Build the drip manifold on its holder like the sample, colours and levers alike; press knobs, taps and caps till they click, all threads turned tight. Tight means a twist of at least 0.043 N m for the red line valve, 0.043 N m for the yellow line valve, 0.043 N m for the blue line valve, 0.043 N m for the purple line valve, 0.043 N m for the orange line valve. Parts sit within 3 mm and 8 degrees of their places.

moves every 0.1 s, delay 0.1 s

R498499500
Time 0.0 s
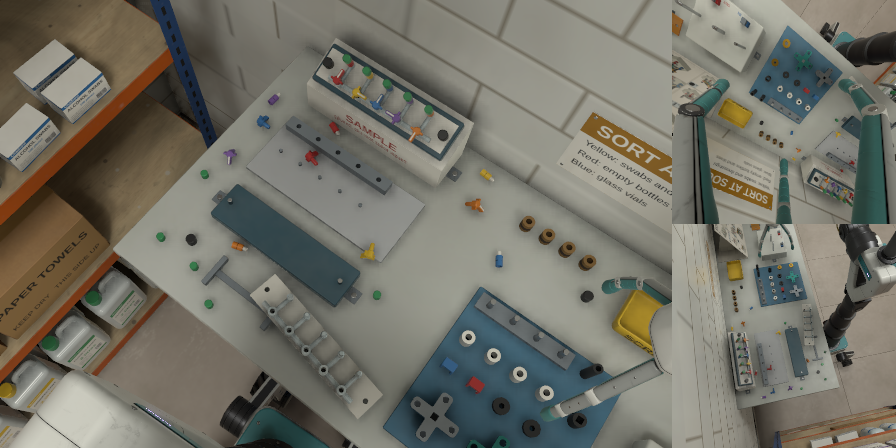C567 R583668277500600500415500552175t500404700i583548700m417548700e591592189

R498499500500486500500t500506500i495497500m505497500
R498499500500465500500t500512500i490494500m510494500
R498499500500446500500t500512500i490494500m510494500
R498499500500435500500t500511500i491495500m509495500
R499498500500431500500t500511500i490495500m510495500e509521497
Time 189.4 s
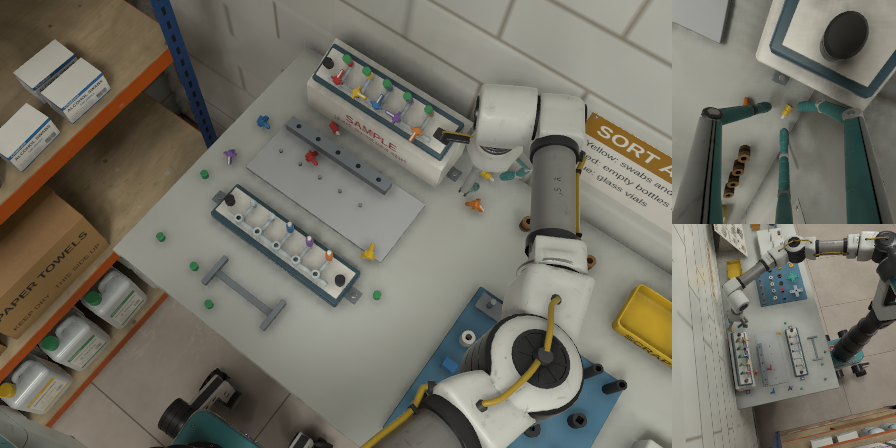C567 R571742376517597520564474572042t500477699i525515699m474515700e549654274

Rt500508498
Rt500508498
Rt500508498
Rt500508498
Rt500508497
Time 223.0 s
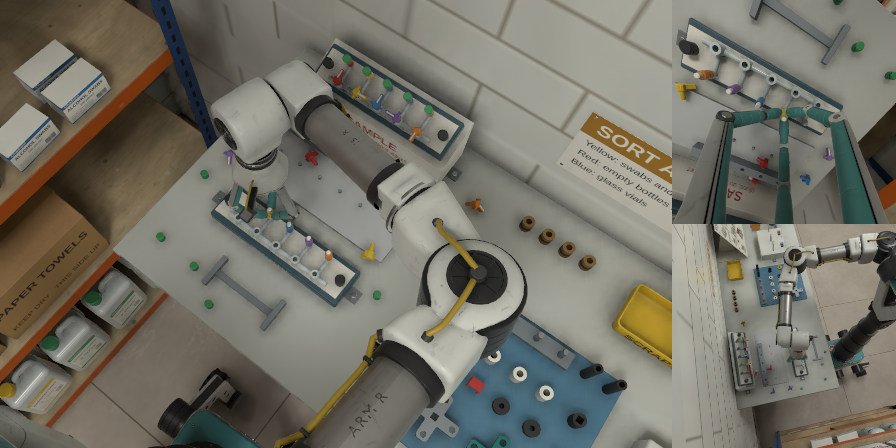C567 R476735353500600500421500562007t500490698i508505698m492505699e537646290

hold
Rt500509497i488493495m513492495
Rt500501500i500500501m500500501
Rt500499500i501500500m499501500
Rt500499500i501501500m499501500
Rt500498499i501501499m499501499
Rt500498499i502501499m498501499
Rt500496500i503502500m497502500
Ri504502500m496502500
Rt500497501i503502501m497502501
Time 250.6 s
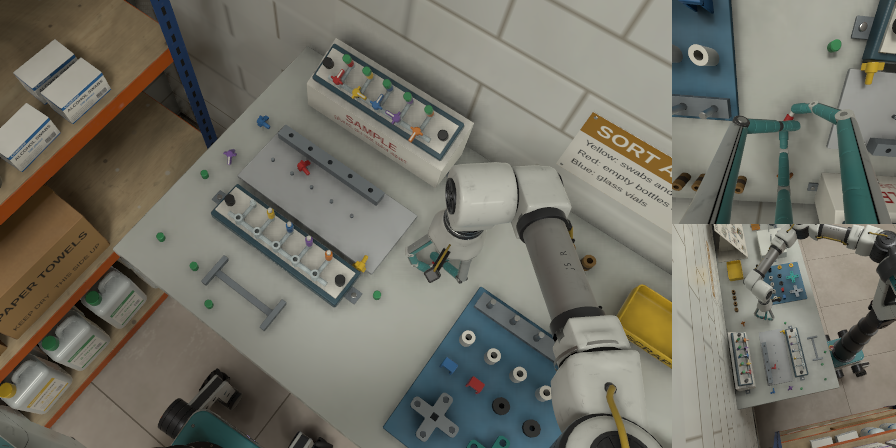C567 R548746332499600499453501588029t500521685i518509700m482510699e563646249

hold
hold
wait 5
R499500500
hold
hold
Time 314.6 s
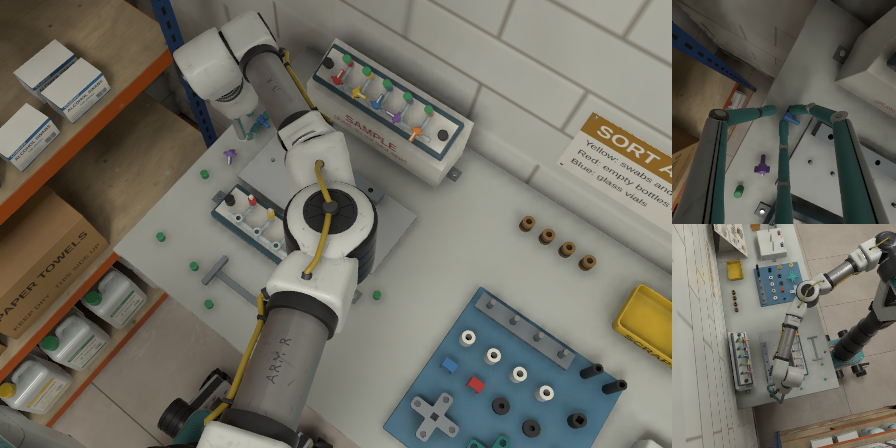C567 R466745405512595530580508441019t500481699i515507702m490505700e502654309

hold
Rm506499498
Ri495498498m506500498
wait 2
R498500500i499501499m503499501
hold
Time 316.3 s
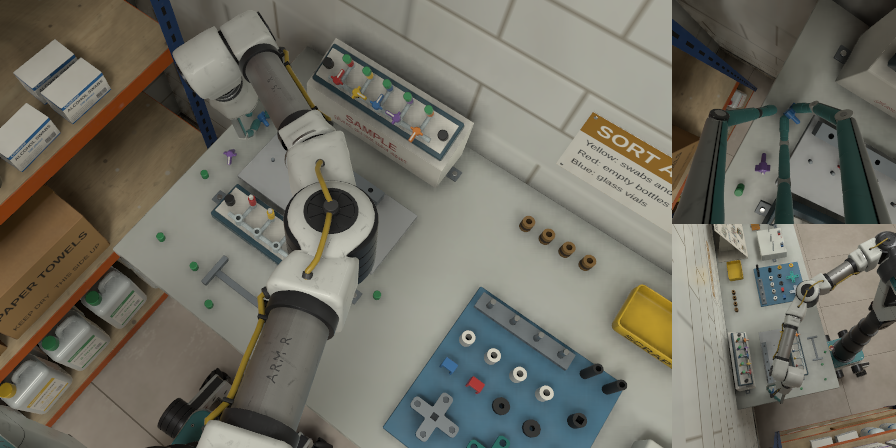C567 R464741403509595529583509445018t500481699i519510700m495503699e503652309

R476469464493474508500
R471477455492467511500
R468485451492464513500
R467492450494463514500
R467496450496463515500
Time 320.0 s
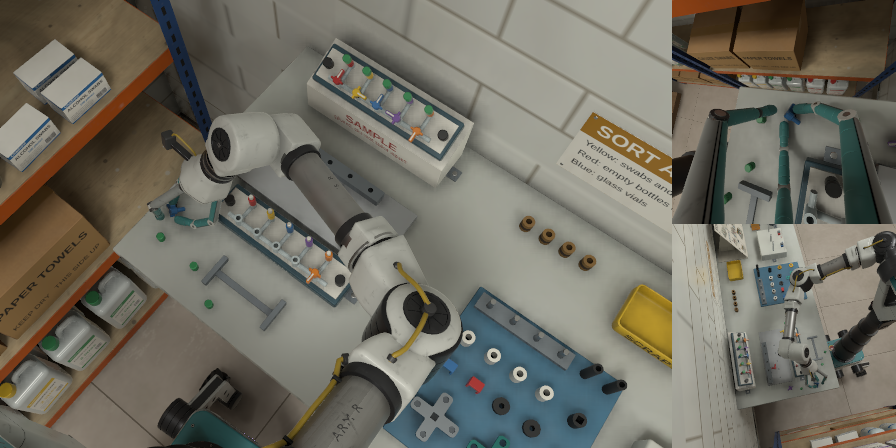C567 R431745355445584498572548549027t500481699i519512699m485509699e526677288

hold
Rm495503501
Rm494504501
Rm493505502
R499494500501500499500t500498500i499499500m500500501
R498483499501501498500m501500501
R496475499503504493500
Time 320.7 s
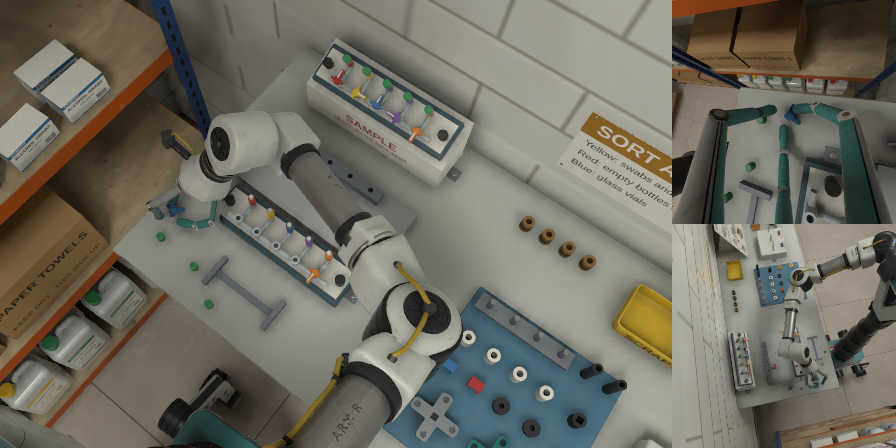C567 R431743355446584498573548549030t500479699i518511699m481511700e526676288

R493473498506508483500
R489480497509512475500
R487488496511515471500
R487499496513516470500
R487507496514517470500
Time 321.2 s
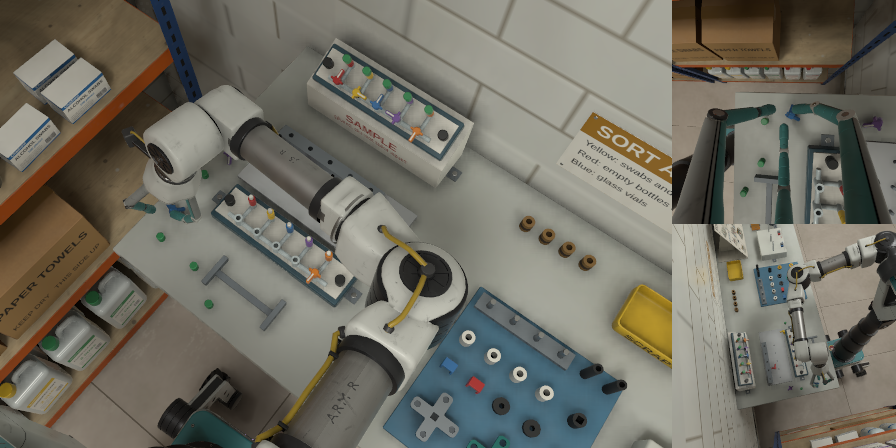C567 R429737355476596516590516540029t500479699i518511699m482510700e523658298

R490510498513514475500
R493506499509509484500
hold
hold
R500500499
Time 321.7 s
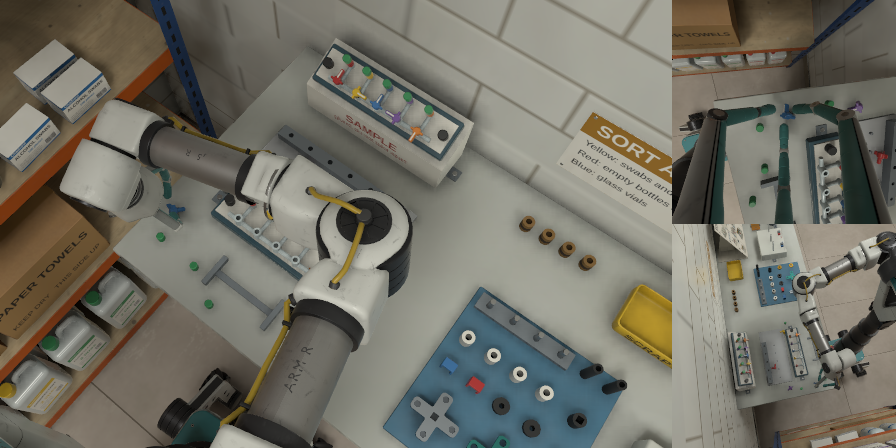C567 R429740356500596530595491529029t500479699i518511699m482510700e511652306

hold
hold
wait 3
R499505500500501500500
R499511501
R499515501
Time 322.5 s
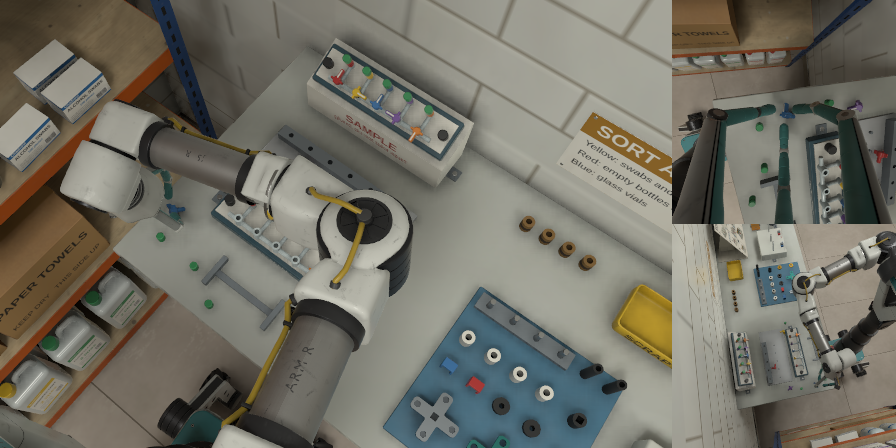C567 R429741356500596529595491528029t500479699i518511699m482510700e511653306

R499514501501500500500
R499509500
hold
hold
hold
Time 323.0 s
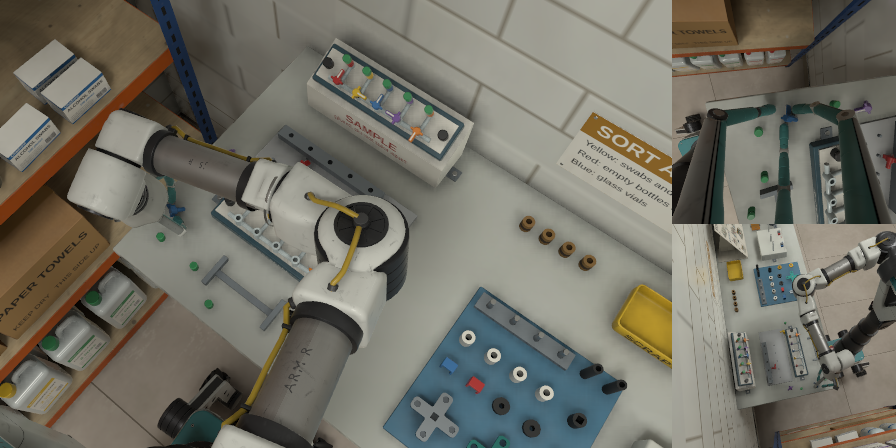C567 R429745356500595530596491528029t500479699i518511699m482510700e511655306

hold
Ri497498501m504498500
hold
Rm504498500
Ri496498500m504497500
Ri496497500m504497500
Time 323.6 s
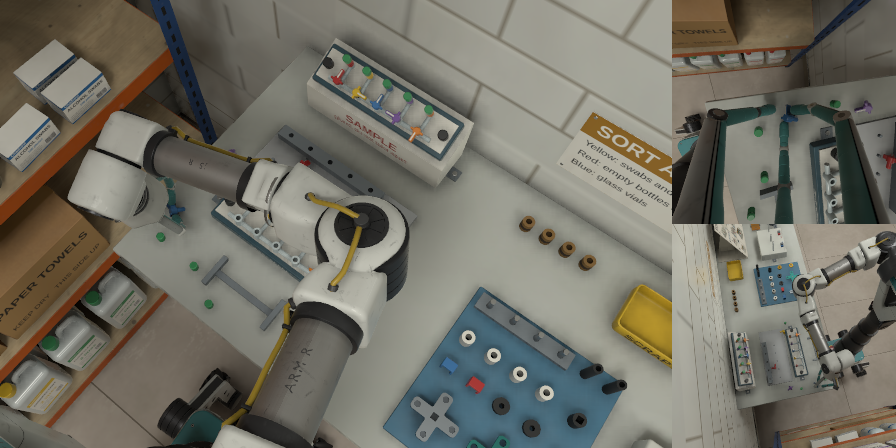C567 R429746356500595530596491528023t500479699i515509700m487508700e511655306

Ri495497500m504498500
Ri496497499
Ri494497499m505499499
Ri492498498m506498498
Ri492498498m507498498
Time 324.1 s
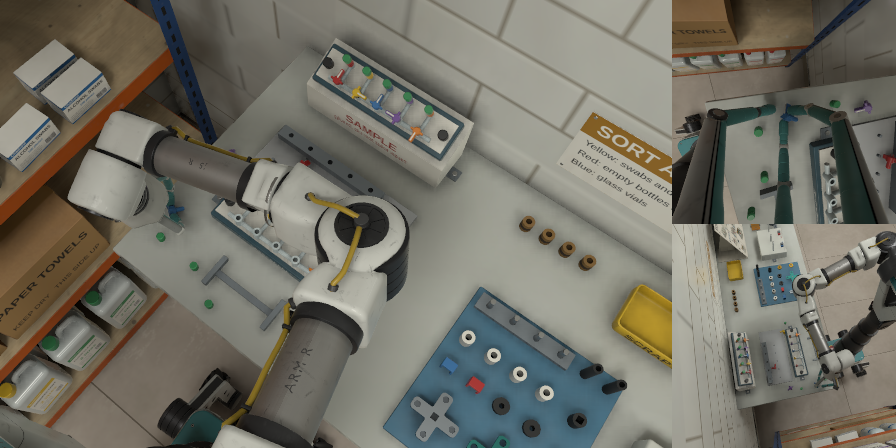C567 R429745356500595530596491528018t500479699i512505700m489506700e511655306

Ri491500497
Rm508499497
Ri491501497m508500497
hold
R501493499500502501500
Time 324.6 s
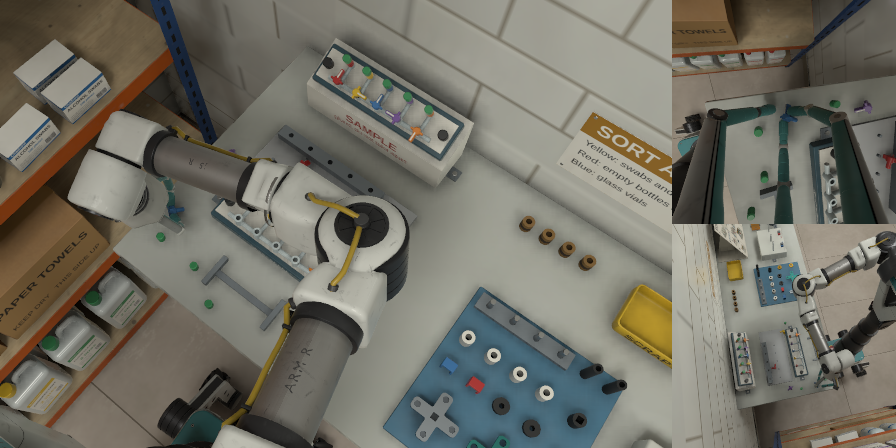C567 R429746356500595530596491528018t500479699i511507700m489506700e511655305

R504479497501505503500
R514468494504511507500
R526464488507519513500
R537469484509526518500
R543475482509530522500
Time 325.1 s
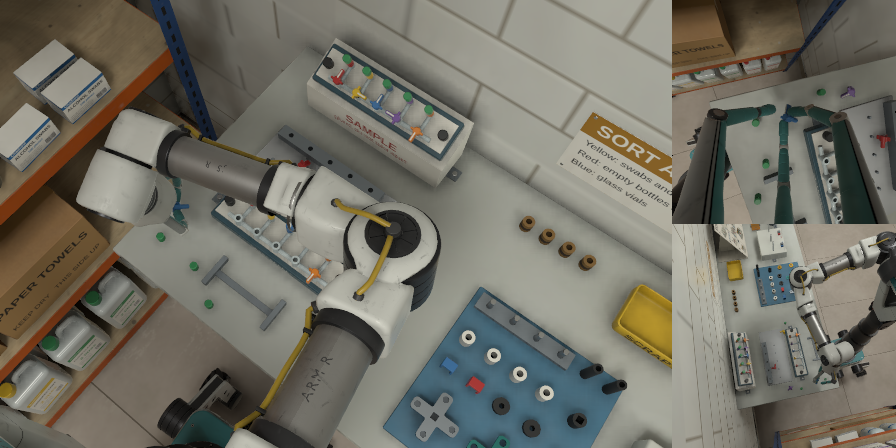C567 R436735354494593537599503510019t500479699i511507700m489506700e524652299

R545482481508530524500
R544487481507530525500
R544491481507530526500
R543493481506529527500
R544494482505528528500
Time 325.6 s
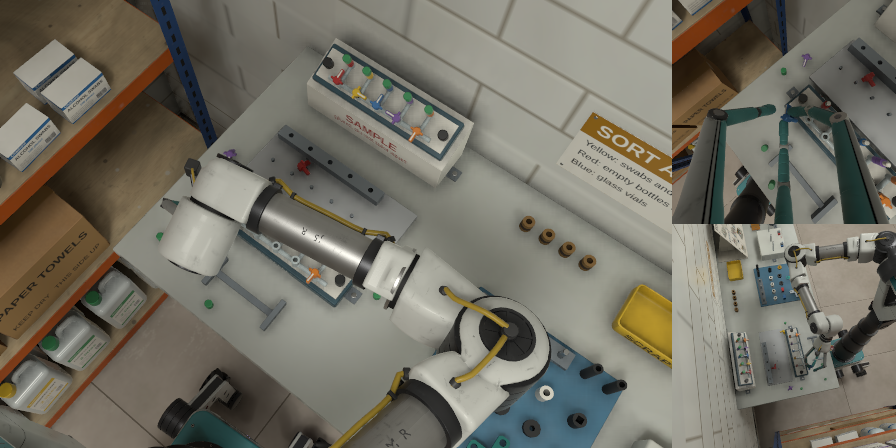C567 R454729347480584551587539470019t500479699i511507700m489506700e548660272

R544494482504527528500
R544496482503526529500e531512412
R543497481503525530500e525507410
R539503483502522529500
R533510486502518524500
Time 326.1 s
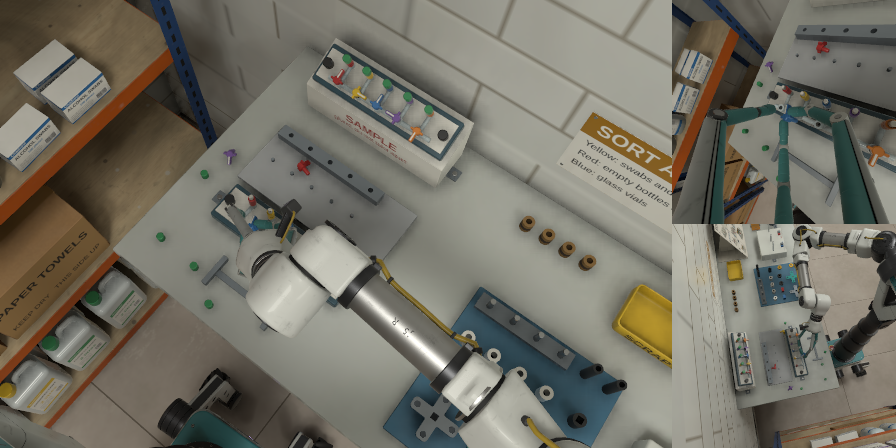C567 R472727341469571563548569446019t500479699i511507700m489506700e561666238

R523513491501512517500
R512509495501507509500
hold
hold
hold
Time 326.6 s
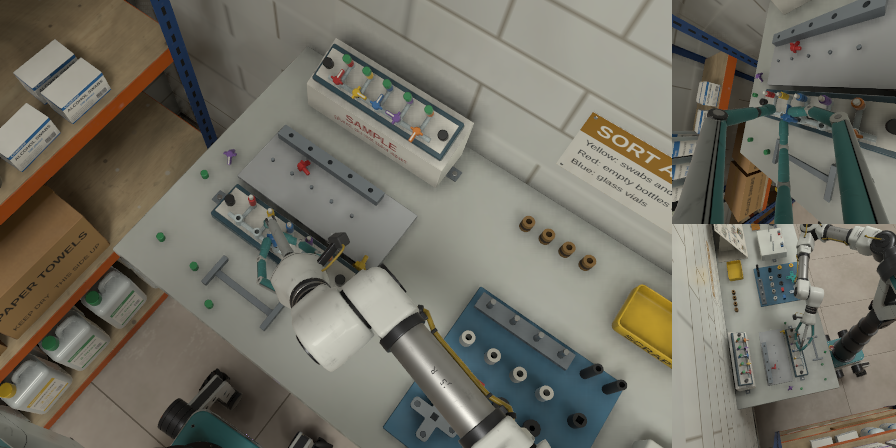C567 R478730339466565568530576442019t500479699i511507700m489506700e562668226

R498499500500500500500
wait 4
R498504499504500499500
R498507498507499498500
R498508498507499498500
R498505499
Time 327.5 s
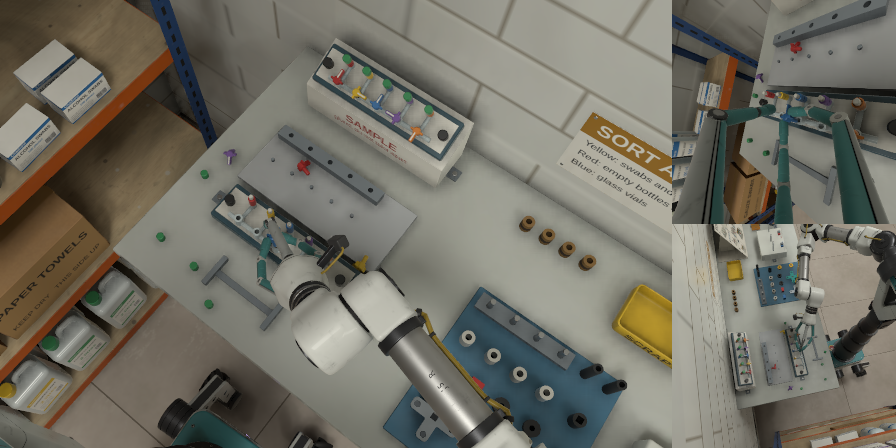C567 R478732339466562571532578447019t500479699i511507700m489506700e562670224

hold
R497501502
R497500502
R497500502501500500500
R499501499506501503500
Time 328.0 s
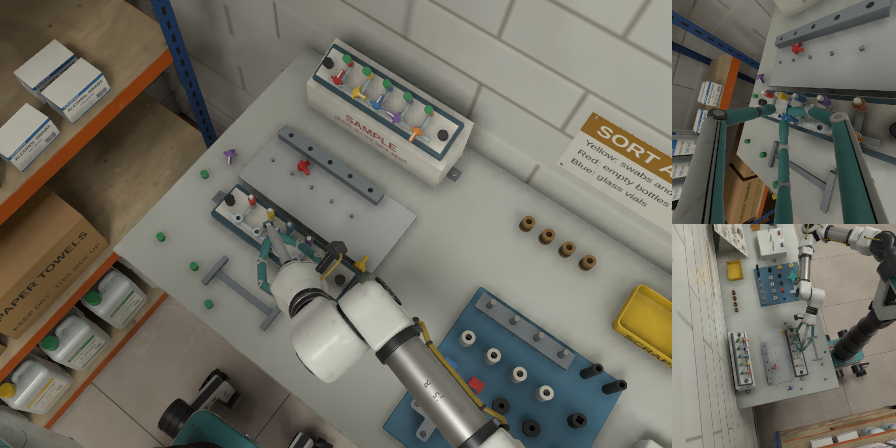C567 R478732340466561572532579448019t500479699i511507700m489506700e561671224

R500503496511501505500
R502506493514500507500
R501507492515500508500
R501507494511500506500
R500507496e494510482
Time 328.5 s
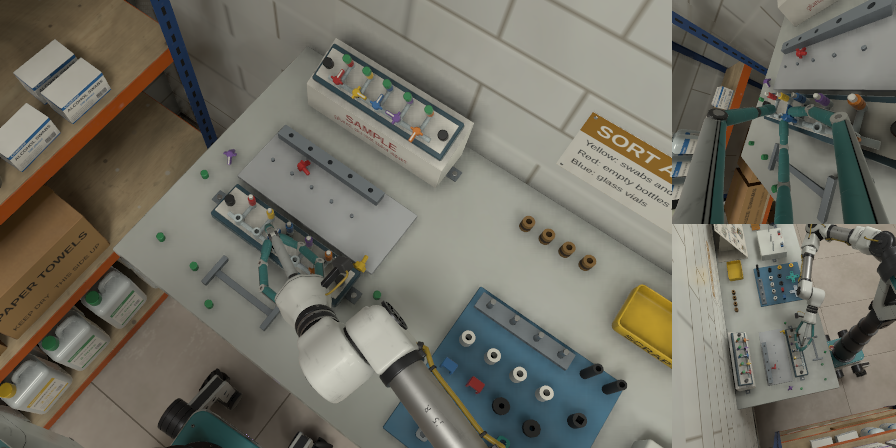C567 R478733339462546580525588461019t500479699i511507700m489506700e559676213

hold
hold
hold
hold
hold
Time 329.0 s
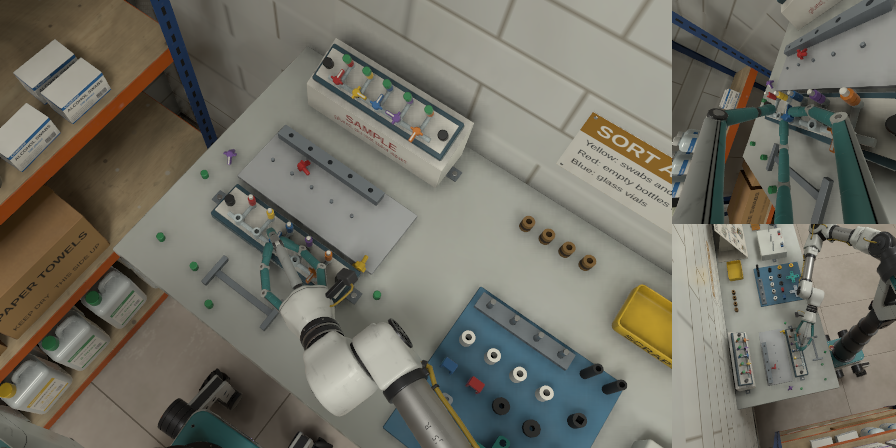C567 R479735338461543582523590464019t500479699i511508700m489506700e558677211

hold
hold
Ri503502499m497502499
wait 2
Ri505503500m496502500
Ri505502501m495503501
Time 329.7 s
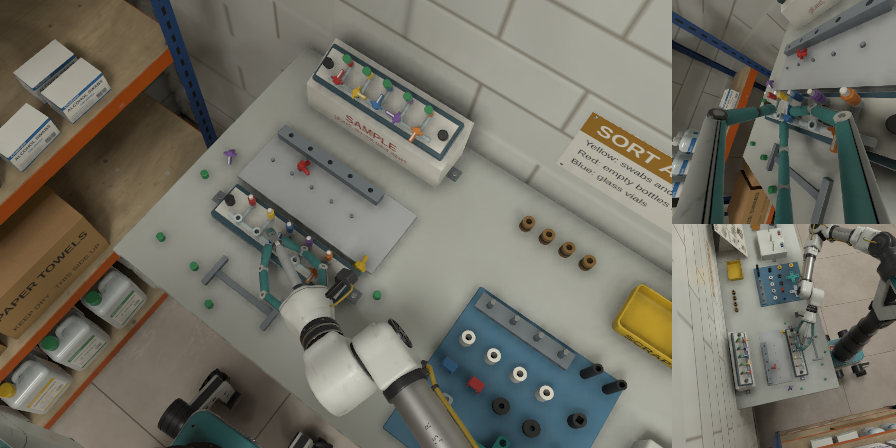C567 R479735338461543582523590464024t500479699i514510699m485508699e558678211

hold
hold
R498499500i501500500
Ri501500500
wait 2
R498487500498500498500t500501500i498498499m502499499
R498475501495499496500t500506498i491494497m509495497
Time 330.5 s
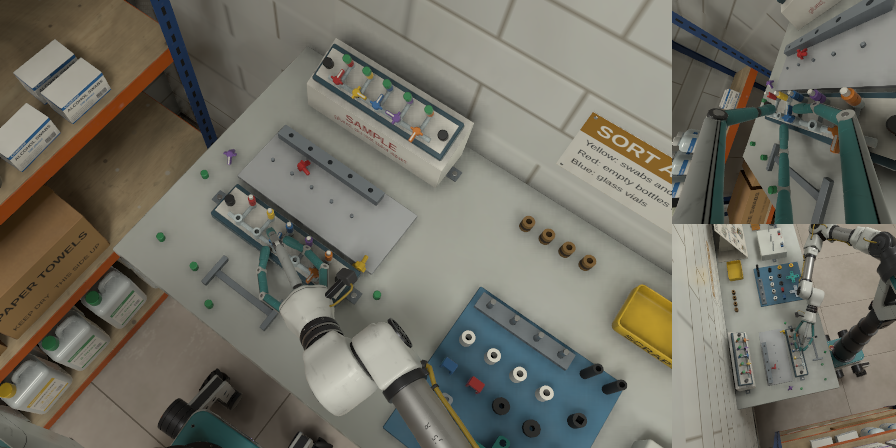C567 R479733338462544581524590463028t500480699i518510699m482510699e558677211

R497469503486499491500t500501500i498499499m502499499
R497473504476498487500t500506499i492496498m508495498
R495479505469497483500t500498502i504502502m496502502
R494486505466496481500t500498501
R493491505465496481500e495472588
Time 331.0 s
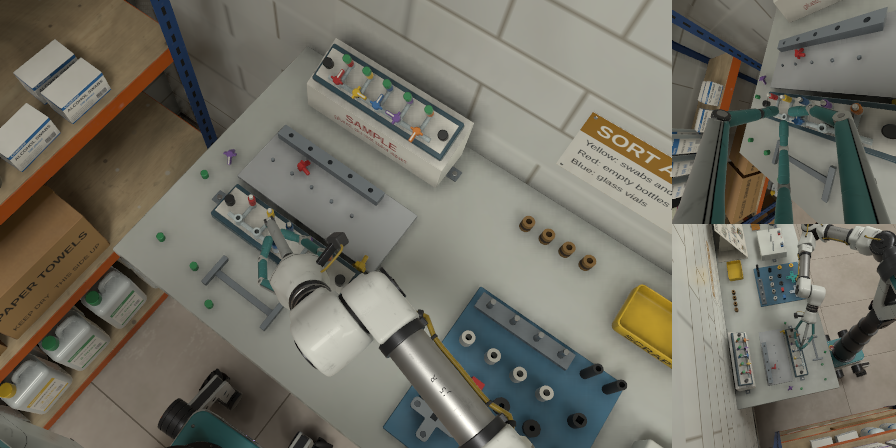C567 R479727339472576559541565436024t500481700i516509699m484509699e562667231

R494494506464496481500
R495496507464496481500
R495499507464496481500
R495505507466496483500
R495512506469496485500
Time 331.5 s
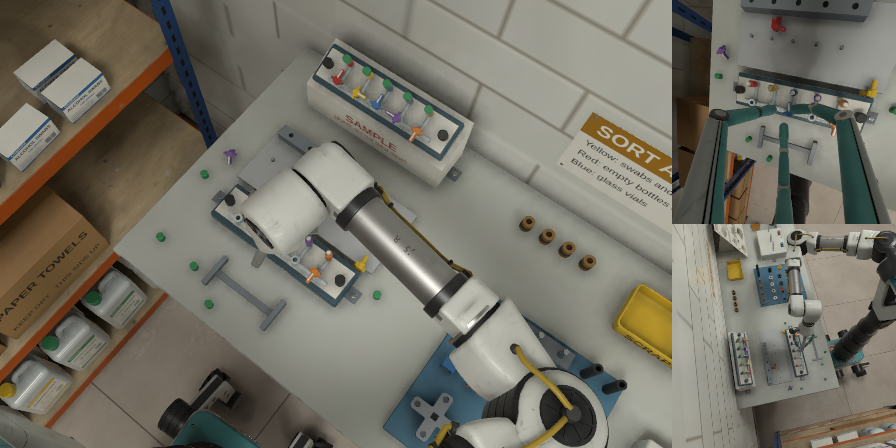C567 R479729339493599514556515419026t500480700i517509700m483509700e552657268

R496519503479497490500
R497521501
R499516499496500497500
hold
hold
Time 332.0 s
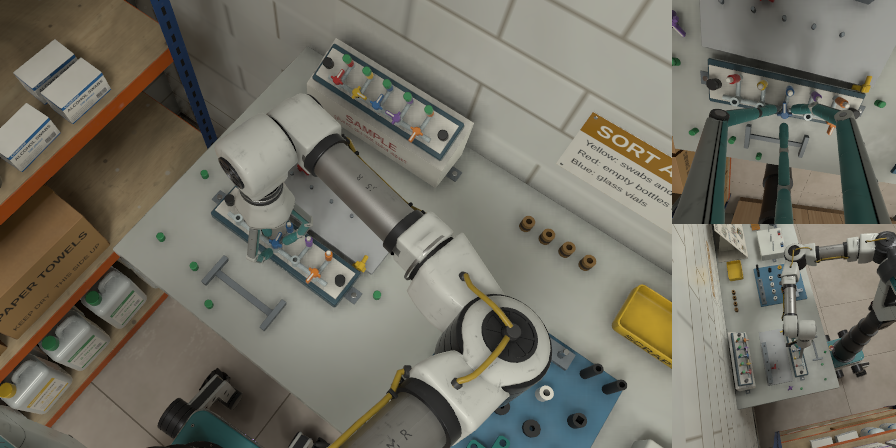C567 R479735339500600499558499419026t500480700i517509700m483509700e544658279

hold
hold
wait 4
R498500500t500506500i495498500m505497500
R498501501501500501500t500511500i491495500m509495500
Rt500505498i494497498m506497498
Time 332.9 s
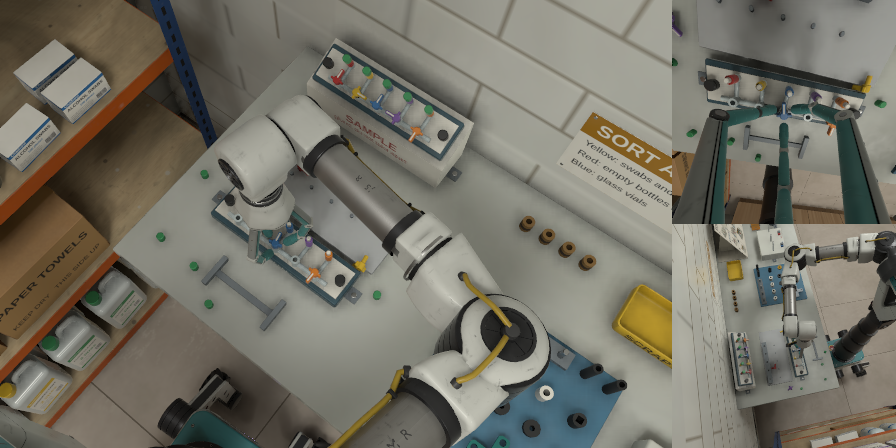C567 R478735339500600500558500419021t500484700i515508700m486508700e544658279

R499500500t500501500i499499500m501500500
Rt500501500i499500500m501499500
Rt500508498i491495497m510495497
Rt500514495i483491493m517490493
Rt500516494i478488490m522487490
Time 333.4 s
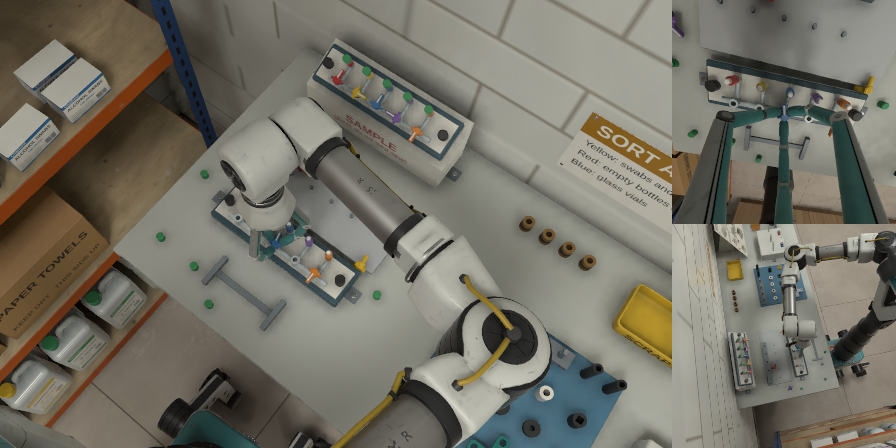C567 R478736339499600500558501419010t500490699i510505699m489506699e544658279

Ri479489491
Ri480490491
R499499500500506499500
R499499500500518499500t500513495
R499499500500522500500
R499499500500517500500
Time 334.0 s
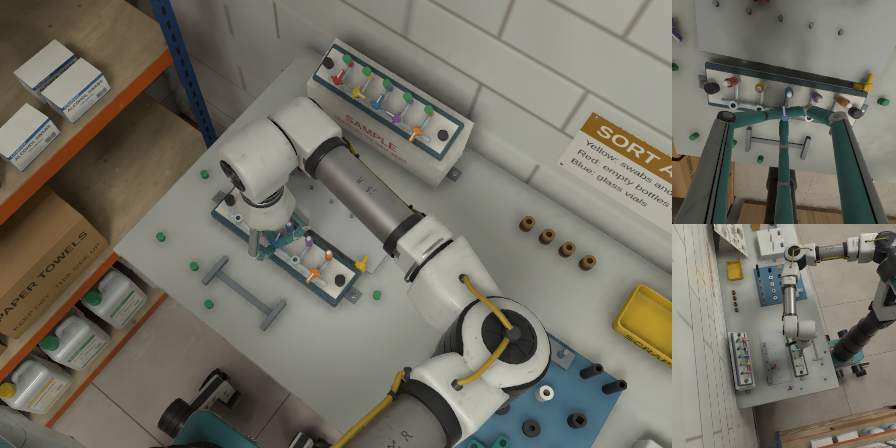C567 R479736339500600500549500413008t500491698i509504699m490506699e544659279

hold
hold
Ri479491491
hold
hold
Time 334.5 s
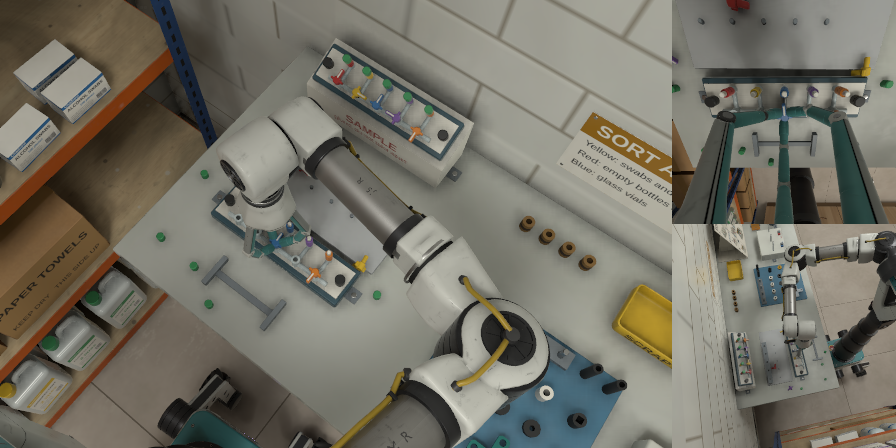C567 R479736339500600500540500408008t500491698i509505699m490506699e544659279

hold
R498499499
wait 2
R498499500500504500500
R499499500500507500500i479492491m522488490
R499499500500507500500
hold
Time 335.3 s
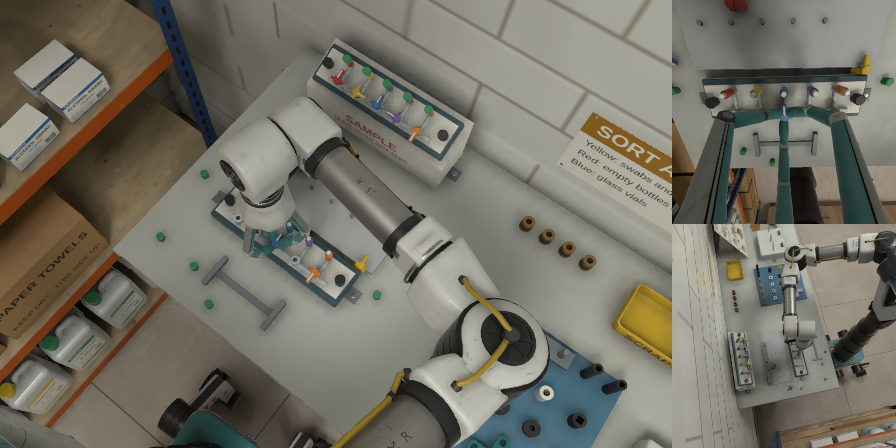C567 R479736339500600500535500406008t500491698i509505699m490506699e544659279

hold
hold
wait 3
Rt500520492i469486485m532483483
R498500499t500525489i464483481m537480479
R498503499i463483480m538480478
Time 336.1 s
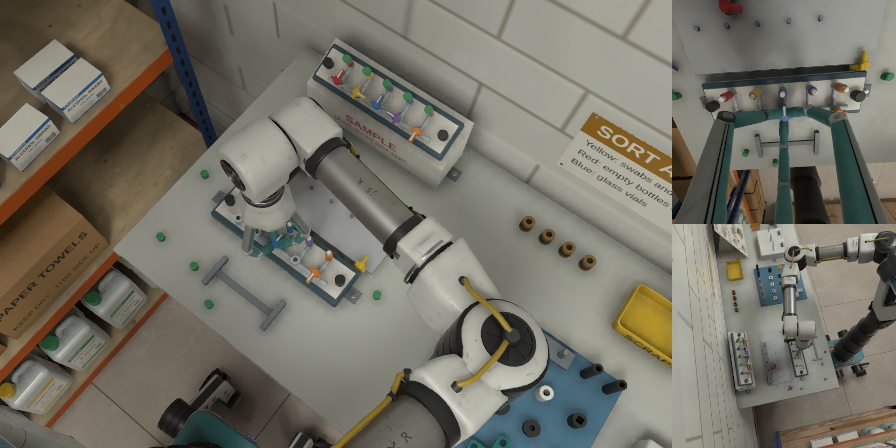C567 R479736339500600500533500406007t500492698i509505698m490506699e544660279

R498507499500499500500m538479479
R498510500
R499512500t500525489i462482479m538479478
R499512500i461482479m539478477
Rt500528487i462478478m538477478
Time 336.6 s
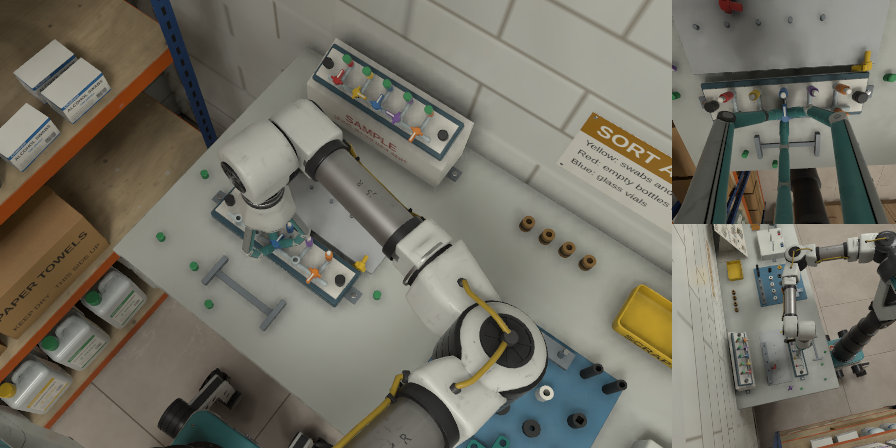C567 R479737339500600501534501406007t500493697i509505698m491506698e544660279

Ri461478477m539477477
Rt500529486m540477477
R499510499
hold
R499508499
R499504499
R499501499
R499497499
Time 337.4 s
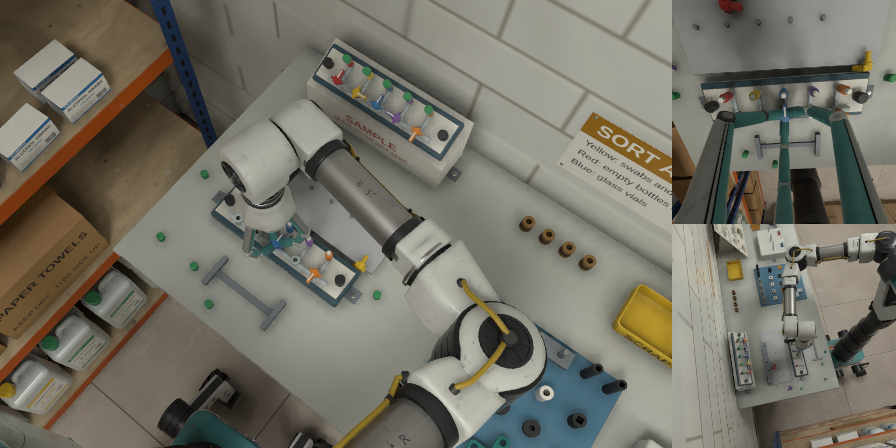C567 R479737339500600500534501406006t500493697i509504698m491506698e544660279

R499495498
hold
hold
hold
hold
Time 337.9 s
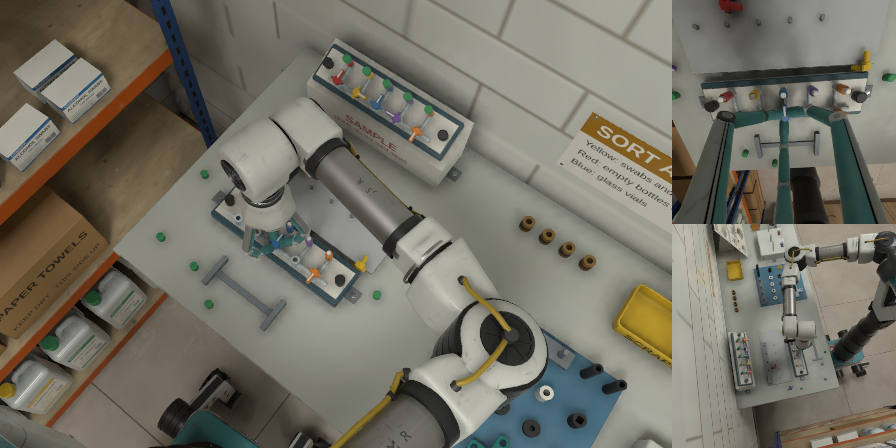C567 R479737339500600500534500406006t500493697i509504698m490506698e544660279

R498497499
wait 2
Rt500515494i479489491m521488491
Rt500499500i499500500m500500501
Ri501500500m499500500
Rt500499500i501500500m499501500
Rt500499499i501500499m499501499
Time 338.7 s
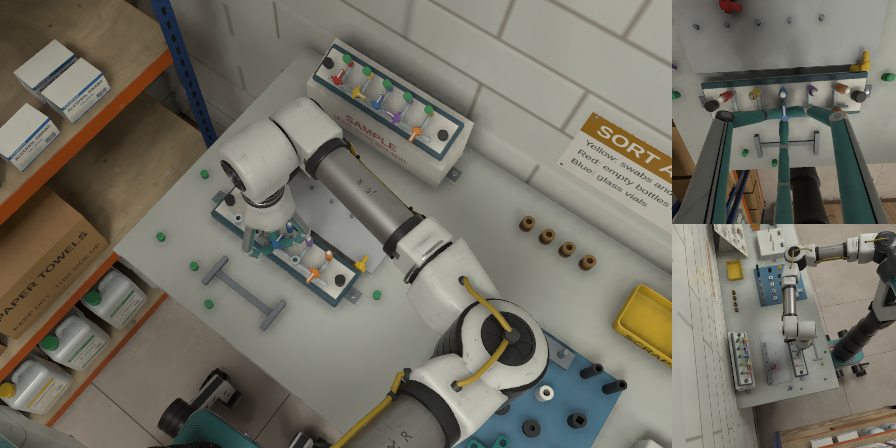C567 R479736339500600500534500406012t500489698i512505699m488507699e544660279

Rt500499499i502501499m499501499
Rt500494501i505504500m496503500
Rt500491502
Rt500491502i504504501m496502501
R499499500t500496501
hold
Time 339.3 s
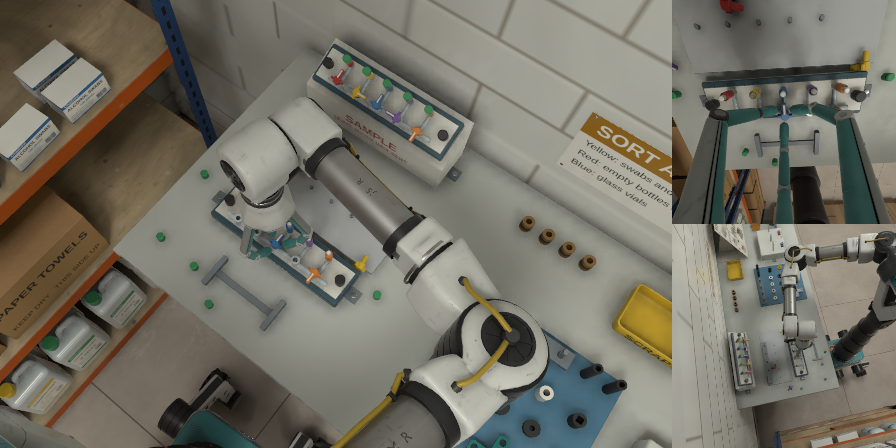C567 R479736339500600500534500406027t500479699i517510699m483510699e544660279

Rt500501500
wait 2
R499484500t500502499i497499499m503498499
R498469500501498499500t500506498i492496497m508495497
R494457505504493499500t500501500i498499500m502499499
R490457511507485498500t500498501i503501501m497502501
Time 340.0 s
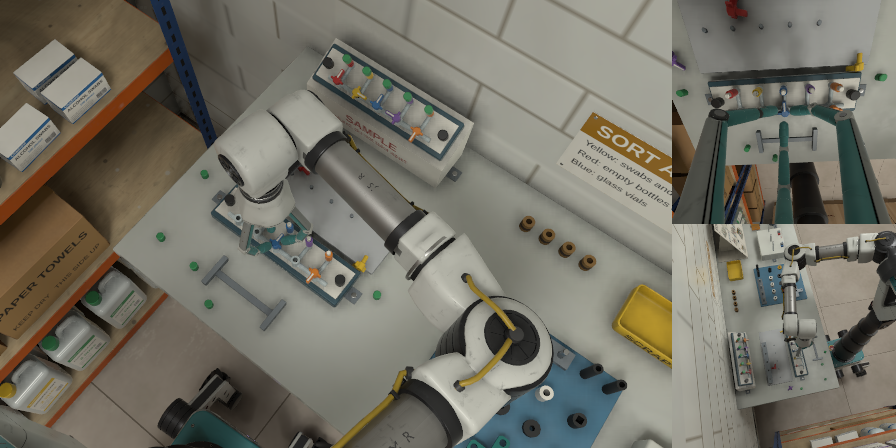C567 R478728339500600502536502407016t500484698i512507697m489506697e545656279

R485471519510476496500
R481487525513469493500
R479500528515466491500
R477505529516464489500
R478507529516464488500
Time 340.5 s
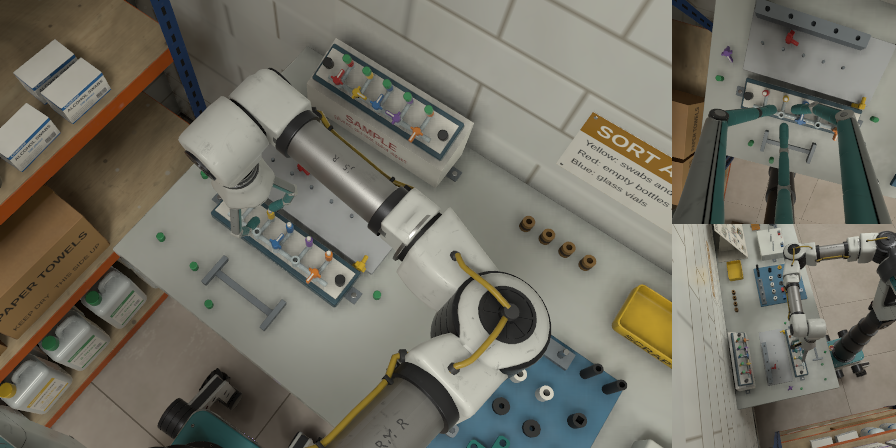C567 R471723352505597523575512435026t500481699i517509699m483510699e541650285

R477507530516464486500
R478508530516465484500
R477509530516465482500
R478511530515466480500
R478514530514467479500
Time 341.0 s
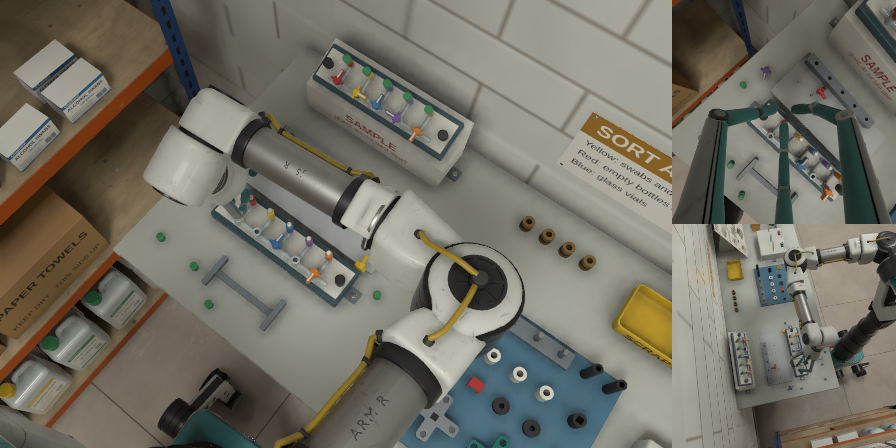C567 R463726365509589545597502476026t500481699i517509699m483510699e534648292

R478520530514468477500
R478526530514470476500
R479535528513472476500
R480539525511475477500
R486531517508483484500
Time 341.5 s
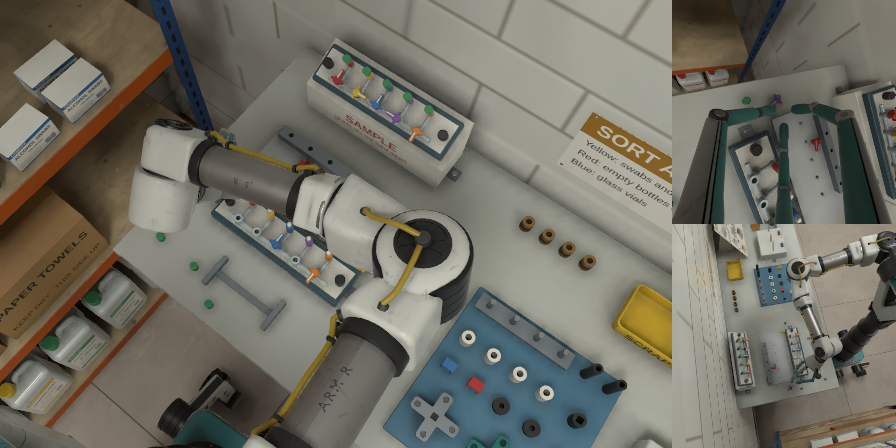C567 R454738379513573567593467518026t500481699i517509699m483510699e523649300

R492516509504491491500
hold
R499500500
hold
hold
hold
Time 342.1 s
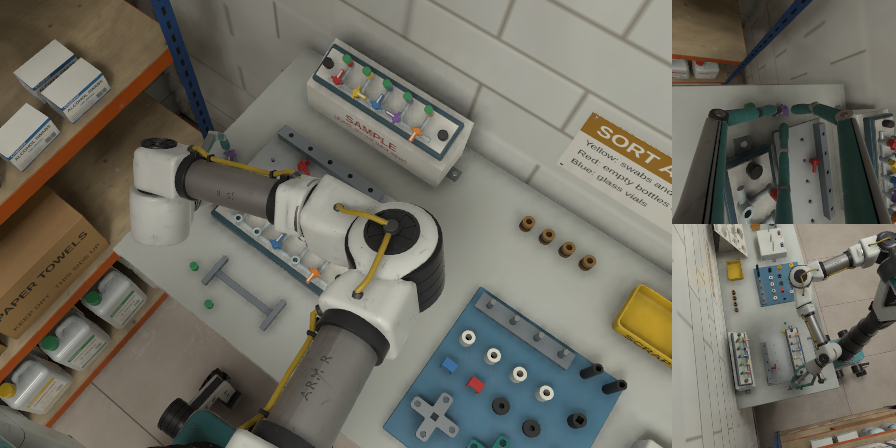C567 R453741381513571569590462522026t500481699i517509699m483510699e519651302

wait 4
R500504504501500500500
R501508508
R501511511
R501510511
hold
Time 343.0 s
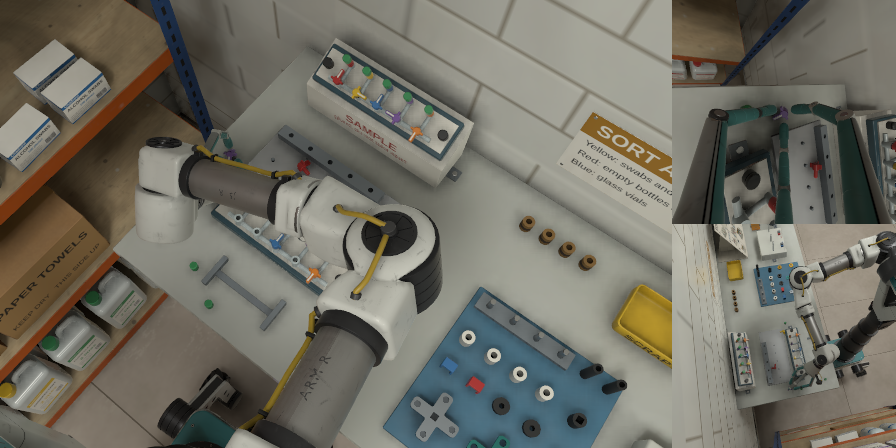C567 R454744384513571570590462521026t500481699i517509699m483510699e518653302

R499503503
hold
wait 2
Rt500505500i496498500m504497500
Rt500510500i491495500m509495500
Rt500502499i496498499m504498499
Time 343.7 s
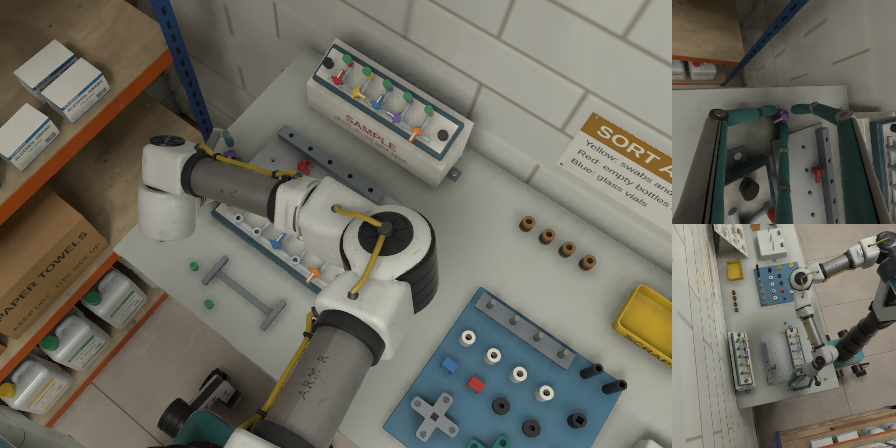C567 R454745385513571570590462521022t500483699i515508699m485508699e518653302

Rt500508497i490494496m511494496
Rt500499500i501501500m503499500
Rt500504500i495498499m505497499
Rt500508498i487493496m511494496
Rt500513496i482490493m516491493
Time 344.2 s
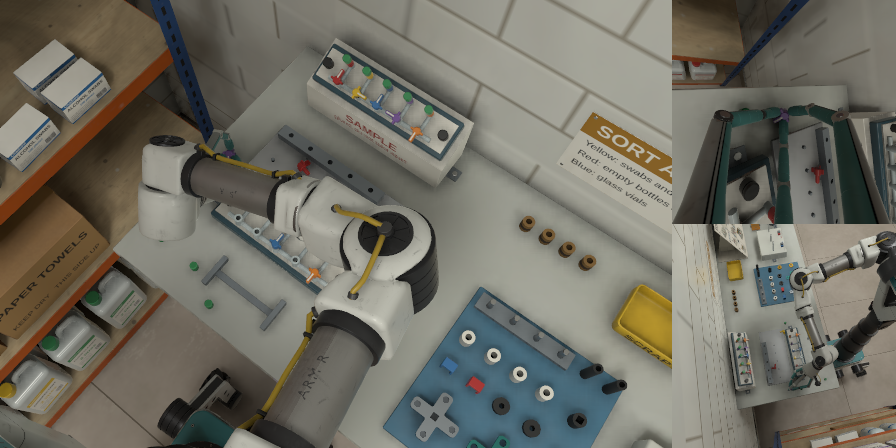C567 R454745385513571570590462521011t500488699i512506699m491505699e518653302

Rt500509497i487493495m512494495
hold
Ri487492495m512494495
Rt500509497m513494495
Ri486492494
Ri486491494m513494494
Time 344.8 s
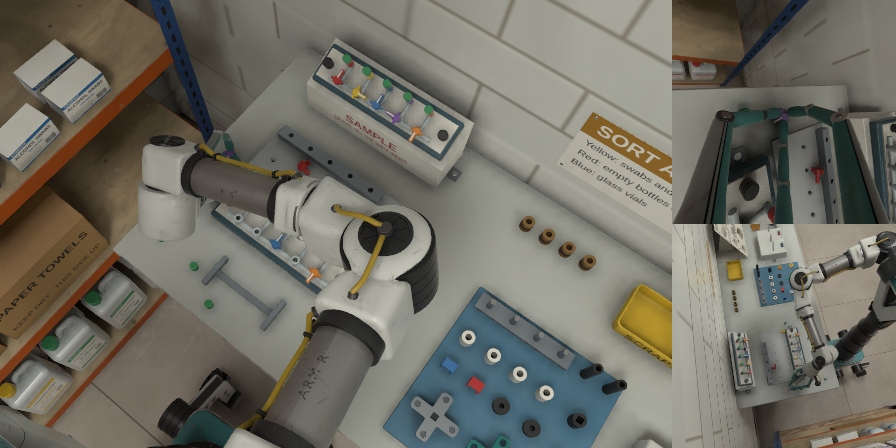C567 R454745385513571570590462521009t500489698i511506699m492504698e518653302

R500497499t500510496i485491494m514493494
R501483496499503503500e507489498
R505468491497508508500i484491493m514493494e516481494
R510457483494516516500t500511496m515493494
R516455475491523522500i483490493
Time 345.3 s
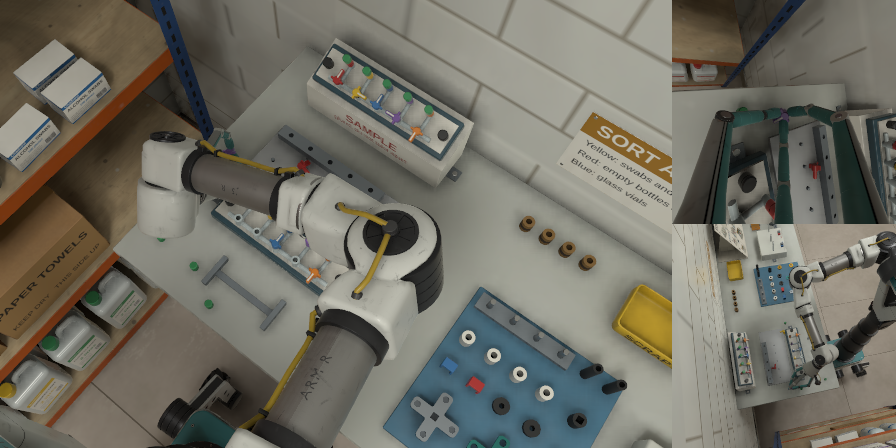C567 R455739383513572568593468517008t500489698i511506699m492504698e522649301

R519459470489528526500m516492493
R521465468487531527500t500512495i481489491m517491492
R522473468487533526500
R521480468486534525500
R521486468486535523500t500512496
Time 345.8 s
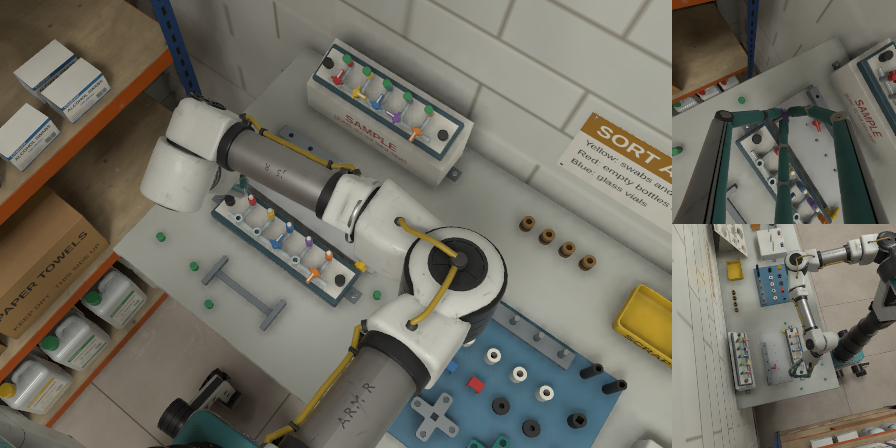C567 R464725370508586550598503479008t500490697i510506698m492504698e536648290

R521490468485536521500
R521491468484538519500
R521492468484538517500
R521493468484539515500
R522494468483539513500
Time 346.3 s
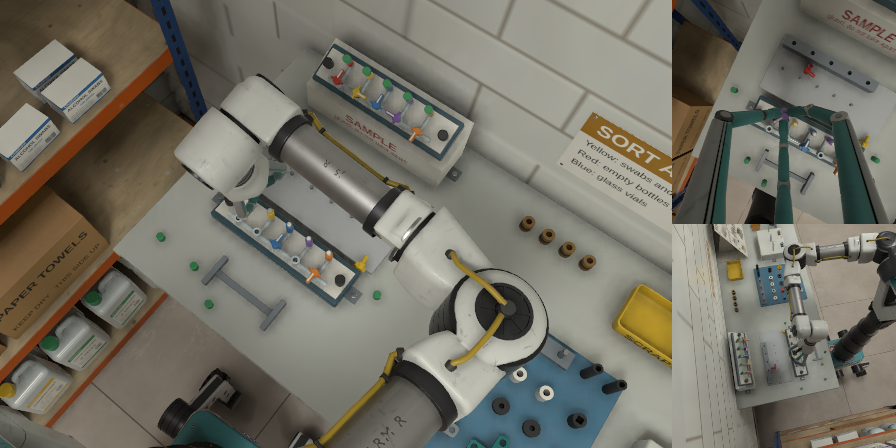C567 R474722354501597525565518426008t500490698i510506698m492504698e544652282

R522498468482539511500
R522502468482539509500
R521509468481540507500
R521515469481539505500
R517522473484533503500
